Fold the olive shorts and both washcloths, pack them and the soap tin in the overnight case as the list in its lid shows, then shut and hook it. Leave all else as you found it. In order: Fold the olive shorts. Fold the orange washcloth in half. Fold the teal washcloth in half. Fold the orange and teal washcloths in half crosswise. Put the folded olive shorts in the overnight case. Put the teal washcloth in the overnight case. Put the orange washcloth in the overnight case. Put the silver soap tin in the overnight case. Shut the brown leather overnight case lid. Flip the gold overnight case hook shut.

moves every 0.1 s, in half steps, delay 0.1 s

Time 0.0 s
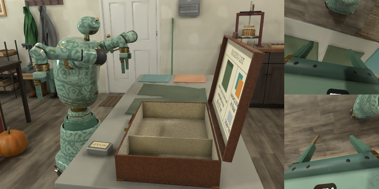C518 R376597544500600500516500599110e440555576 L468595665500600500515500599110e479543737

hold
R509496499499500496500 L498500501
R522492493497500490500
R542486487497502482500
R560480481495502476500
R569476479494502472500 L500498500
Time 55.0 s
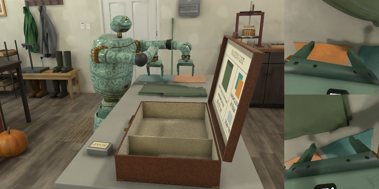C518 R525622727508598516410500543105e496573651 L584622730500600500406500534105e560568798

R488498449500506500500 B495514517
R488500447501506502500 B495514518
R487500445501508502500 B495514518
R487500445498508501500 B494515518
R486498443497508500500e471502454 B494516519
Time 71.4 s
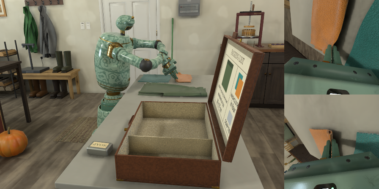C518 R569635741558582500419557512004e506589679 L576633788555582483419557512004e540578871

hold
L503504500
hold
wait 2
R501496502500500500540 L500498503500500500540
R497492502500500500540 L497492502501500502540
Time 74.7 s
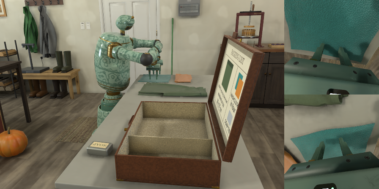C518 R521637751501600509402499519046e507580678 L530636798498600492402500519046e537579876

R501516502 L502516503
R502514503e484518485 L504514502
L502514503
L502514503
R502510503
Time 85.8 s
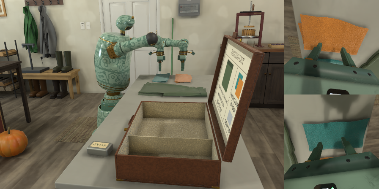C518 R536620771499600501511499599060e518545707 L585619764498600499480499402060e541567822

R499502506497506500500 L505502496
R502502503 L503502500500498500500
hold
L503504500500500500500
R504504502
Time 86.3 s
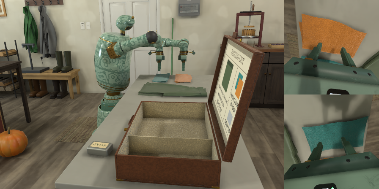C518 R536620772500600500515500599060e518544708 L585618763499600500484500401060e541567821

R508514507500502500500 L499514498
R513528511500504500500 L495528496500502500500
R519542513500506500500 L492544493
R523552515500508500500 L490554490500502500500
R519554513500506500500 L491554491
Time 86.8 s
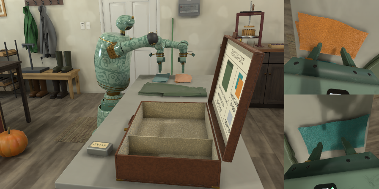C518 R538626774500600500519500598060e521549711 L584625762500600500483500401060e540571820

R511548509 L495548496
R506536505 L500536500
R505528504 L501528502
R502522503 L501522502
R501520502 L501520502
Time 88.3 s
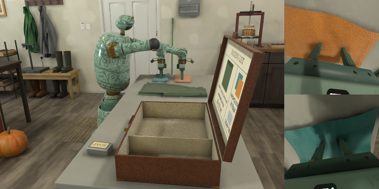C518 R540638775500600500521500598043e523557713 L583637761500600500483500402060e540577819

R503508500500500500491
R504508499498500501491 L502510503500500500491
R504508499498500501491
R503508500500500500491 L502510503501500502491
hold
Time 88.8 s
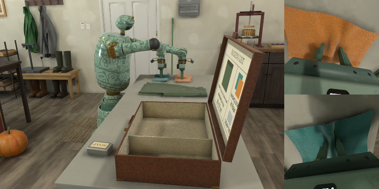C518 R540638775500600500521500598022e523557713 L583636761500600500483500402035e540577820

R503508500498500501491 L503510500500500500491
hold
R504510502498500501493 L502510503501500502491
hold
R504510499501500502500 L503510500500500500491
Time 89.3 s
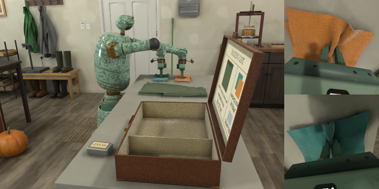C518 R540638775500600500521500598012e523557713 L583636761500600500483500402019e539577819

hold
R504510499498500501495 L502512503500500500494
hold
hold
hold
R503498500 L504500502500500503495
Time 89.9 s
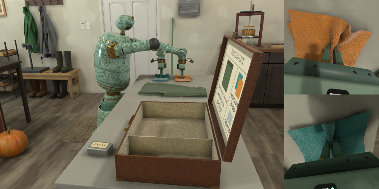C518 R540638775500600500521500598011e523557713 L583636761501600500482500402011e540577820

R503486500 L503488500
R504470502500500500492 L503470500
R502456503 L501456502
R501450504 L500450500500500500496
R502450503 L502450499
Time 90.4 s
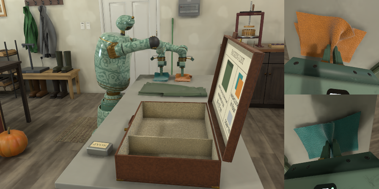C518 R540629775500600501521499598010e521550712 L583628761500600500482500402010e540571820

R502452503 L502452496498500501500
R500452507503498500500 L502452496
R501452512507496500500 L501452494494500502500
R502452513509496499500 L501452492490500503500
R501452514509496499500 L500452490490500503500
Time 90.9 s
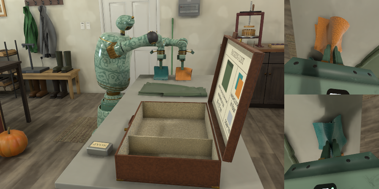C518 R539615777501600504520496598009e518543710 L582614759500600497482497402010e540563820

R501454514509496499500 L500452490488500501500
R501458514509496499500 L500458490488500501500
R501464514509496499500 L501464492490500503500
R503474510507498500500 L501474494
R502482506506498501500 L501484494496500501500
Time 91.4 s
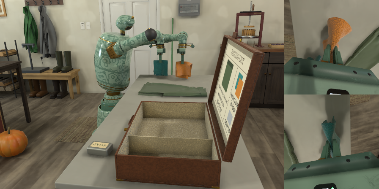C518 R539603780502599512516488598009e516538708 L582602756498599488482488402010e540558821

L502494499
R504500505
L502502503498500501500
hold
R503502500502500499500 L503504500
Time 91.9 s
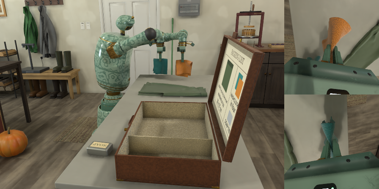C518 R539601781502599513516486598009e516538708 L582600756498599486482486403010e540557821

hold
hold
hold
hold
hold
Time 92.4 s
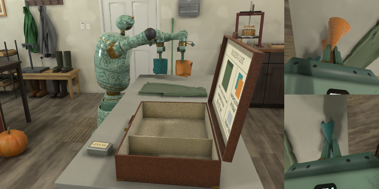C518 R539601780502599514516486598009e516538707 L582600755498599486482486403010e540558821

hold
hold
hold
hold
hold
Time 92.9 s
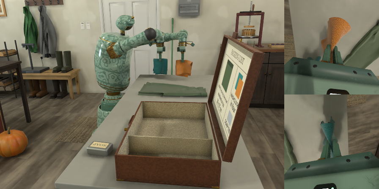C518 R539601780502599514516486598009e516538707 L582600755498599486482486403010e540558821

hold
hold
hold
hold
hold
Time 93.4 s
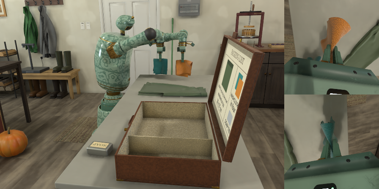C518 R539601780502599514516486598009e516538707 L582600755498599486482486403010e540558821

hold
hold
hold
hold
hold
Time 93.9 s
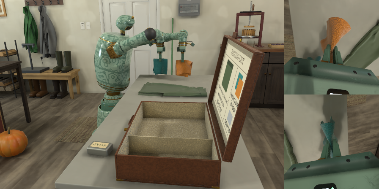C518 R539601780502599514516486598009e516538707 L582600755498599486482486403010e540558821

hold
hold
hold
hold
hold
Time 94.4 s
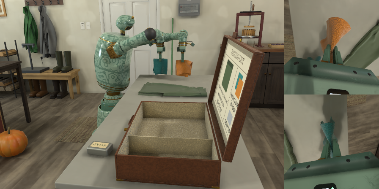C518 R539601780502599514516486598009e516538707 L582600755498599486482486403010e540558821

hold
hold
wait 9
R502508496503500500500 L501508509497500502500
R499514488507500500500 L503514518494498502500
R496518478509500499500 L506520528490498503500e514524539
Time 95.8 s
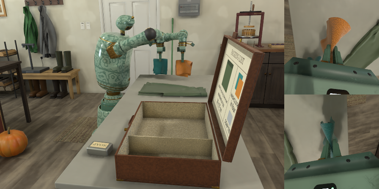C518 R538602779503599515516484597009e516539705 L582601756498599485483485403010e541559824

R496522471512500499500 L506522532487498502500
R495524469513498498500 L506526535485498503500
R495526469513498498500 L506526535486500505500
R495524469514500499500 L504526536488500504500
R495524469513500501500 L504526536487498502500
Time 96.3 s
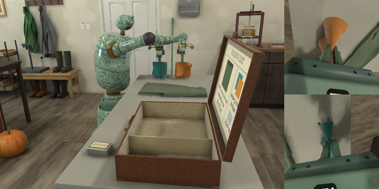C518 R536608771505596526515473595009e512547689 L583606765496597474484474405010e544568840

R495526469512500499500 L506528535485498503500
R496528471513500498500 L506530535485500503500
R496530471513500498500 L505532534488502504500
R494530472513500498500 L505532531488500504500
R494530472513500498500 L505530531487500502500
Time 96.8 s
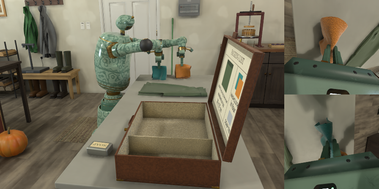C518 R534615762506593537514462591009e505557676 L584613774494593463485463408010e543577854

R494530472513500501500 L505530534487500502500
R494530472513500501500 L506532532487500502500
R496532474512500499500 L505534531487500502500
R497532475512500499500 L505534531488500504500
R497532475512500499500 L507534530488500504500
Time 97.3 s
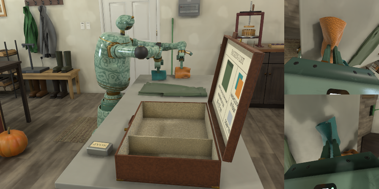C518 R532623754507588548514452587009e496567666 L584621783493588453486452413010e540585864

R497534475512502499500 L507536530490500503500
R498532474510500497500 L507534530488500501500
R498528477510500497500 L506530528490500503500
R499526481509500499500 L505528524491500501500
R499520486507500500500 L504522519493500500500
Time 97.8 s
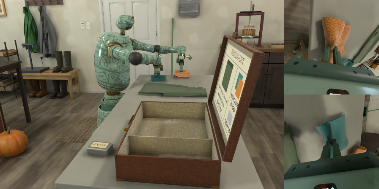C518 R531631747509582556513443581009e486574659 L585629790491583444487444419010e537591870

R500514490 L504516512496500501500
R500508497503500500500 L503510508
hold
hold
hold
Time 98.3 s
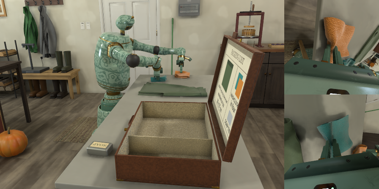C518 R530633745509581558513441580009e484576658 L586632792491581442487442420010e536593872

R502498499500500500540 L504500502500500500540
R502494496500500500540 L504494505
R501486492494500502535 L504486512504500499500
R499478486487500502500 L506480518512500499500
R500470483480500503500 L507472520520500497500
R501466482474500504500 L503468515526500496500
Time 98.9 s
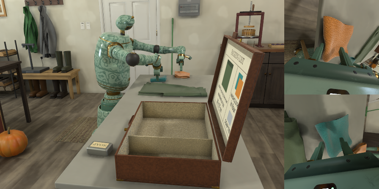C518 R530629742509585553513447584050e484571658 L586628795492585447487447416050e537587872

R505470489469500505500 L499470506529500496500
R507476500469500505500 L497474500529500496500
R511480505469500505500 L496478491529500496500
R512480506469500505500 L492480486529500496500
R510480507471500504500 L491480484531500495500
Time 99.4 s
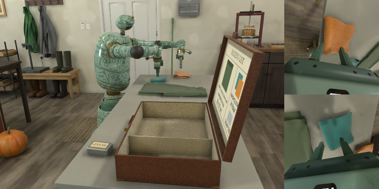C518 R531621740505596528515472595050e496558666 L584620795496596472485472405050e541575865

R510480507472500506500 L494480485529502496500
R509482506474500504500 L494482485526502496500
R509486506476500505500 L493484488522500496500
R509490506482498503500 L497488492518500497500
R506492505488498501500 L499492496512500499500
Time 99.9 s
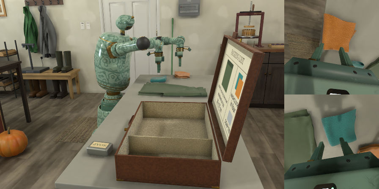C518 R533615741501600504516496599050e504548678 L582614790500600496484496401050e544566854

R504496502494500502500 L500498497
R504500502
L503504500500500500500
hold
hold
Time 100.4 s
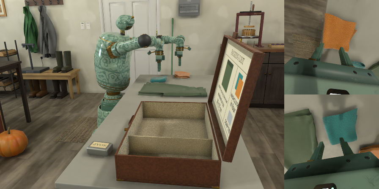C518 R533614742500600500516500599050e505546680 L582613790501600500484500401050e544565853

B500496500
B500488501
B501479501
B501471501
B501460500
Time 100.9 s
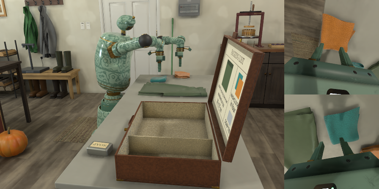C518 R534615737499600500515501599050e503546670 L582614786500600499485499401050e543564844

B501452500
B501447501
B502443502
B502439502
B502437501
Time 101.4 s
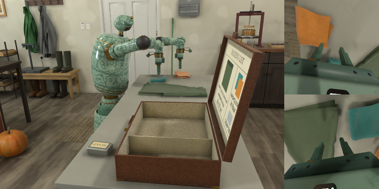C518 R530615710500600500515500599050e500546641 L578614758500600500485500401050e538564816

R499500498 B502437501
B502437502
B502439502
B502442501
B501446501
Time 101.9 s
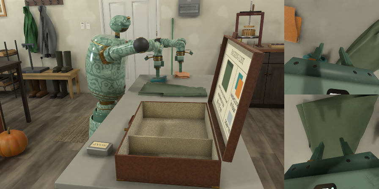C518 R526615676500600500514500599050e496547609 L573614725500600500486500401050e534564783

B501452501
B501460501
B501467501
B501475501
B501484500
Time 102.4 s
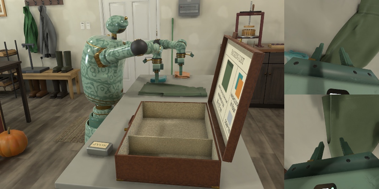C518 R523615654500600500514500599050e494547588 L570614703500600500486500401050e531564763

B500492500
hold
hold
hold
hold
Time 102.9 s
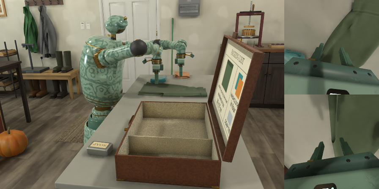C518 R523615651500600500514500599050e494547586 L570614700500600500486500401050e531564761

R503500500500492500522 L497500500500492500522
R508502501502484499500 L494502502500484500500
R514504502502476499500 L491504501498476501500
R518506501500468497500 L488506501498468501500
R521506502500464497500 L488506501498466501500
